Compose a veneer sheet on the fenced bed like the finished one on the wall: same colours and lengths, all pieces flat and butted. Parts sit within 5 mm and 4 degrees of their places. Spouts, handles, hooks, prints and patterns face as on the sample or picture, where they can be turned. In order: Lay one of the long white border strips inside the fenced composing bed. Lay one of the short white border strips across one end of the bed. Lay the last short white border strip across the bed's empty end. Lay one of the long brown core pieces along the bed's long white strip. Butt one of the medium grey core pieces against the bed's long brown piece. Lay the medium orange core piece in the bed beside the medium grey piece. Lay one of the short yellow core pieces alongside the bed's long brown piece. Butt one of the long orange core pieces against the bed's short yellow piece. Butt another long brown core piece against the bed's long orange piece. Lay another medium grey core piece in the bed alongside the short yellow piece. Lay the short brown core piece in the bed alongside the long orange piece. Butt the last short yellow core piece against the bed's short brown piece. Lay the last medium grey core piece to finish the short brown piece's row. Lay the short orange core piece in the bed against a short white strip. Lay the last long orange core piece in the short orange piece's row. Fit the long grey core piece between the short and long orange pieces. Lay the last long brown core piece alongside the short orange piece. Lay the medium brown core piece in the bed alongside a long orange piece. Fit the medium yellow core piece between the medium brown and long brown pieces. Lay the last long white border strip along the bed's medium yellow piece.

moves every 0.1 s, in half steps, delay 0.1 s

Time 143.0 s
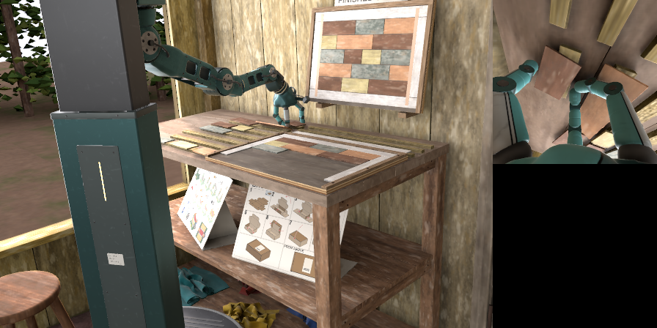C517 R529612731504598520413514452041t500430653i507504645m494504645e471554659

Rt500506501
Rt500506501
Rt500506501
Rt500506501
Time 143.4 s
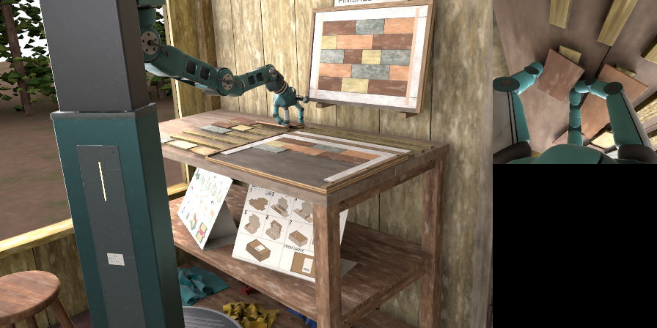C517 R529612731504598520413514452037t500436654i507504645m494504645e471554659

Rt500506501
Rt500505500
hold
hold
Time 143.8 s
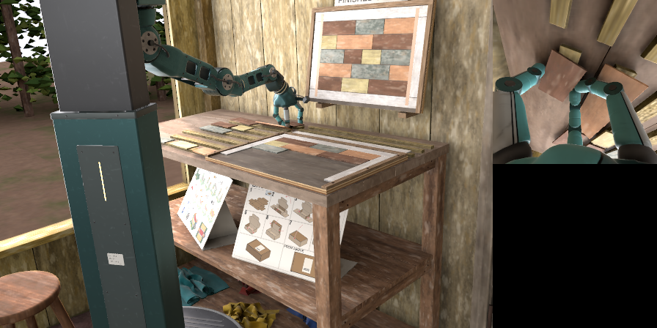C517 R529612731504598520413514452035t500440655i507504645m494504645e471554659

hold
R500500498
R498494498m503498498
R496490494
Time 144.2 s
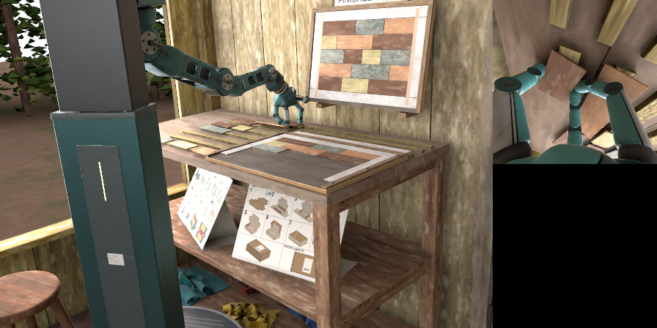C517 R529612731504598520413514452035t500440655i507504645m494504645e471555659

R485484487
R472482476
R457476463
R450472452
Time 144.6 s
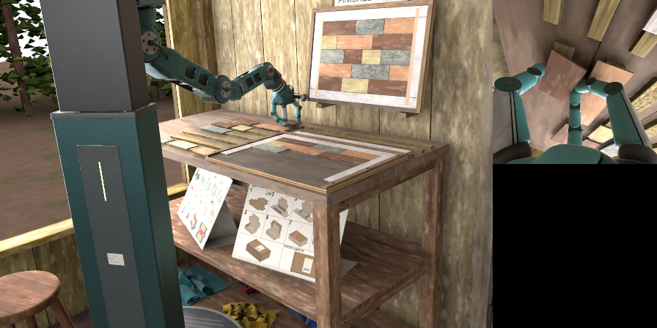C517 R526609728504598521413514452035t500440655i507504645m494504645e468562656

R457470443502514506500
R473472436503532512500
R498476432507554517500
R516480430512574523500
